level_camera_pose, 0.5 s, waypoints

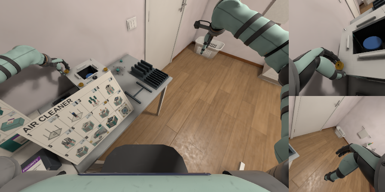R 322 295 518, 0 100 -3, 54 3 84, 69, tips 12 -2 104, 18 80 105, 3 80 105. L -500 433 491, 0 100 -1, 0 -1 -100, 34, tips 13 -16 105, 18 -63 106, 4 -63 105. Base. Head 0 52. Camera 621, 0 82 57, 100 0 0
R580574380500600497554503584069t500500500i500500500m500500500 L375608373500600499500499400034t500500500i500500500m500500500 B500500500 E500500

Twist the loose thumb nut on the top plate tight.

R581574380500600496554503584069i500501500m500501500 L375608373500600500581500441034t500499499 E500499
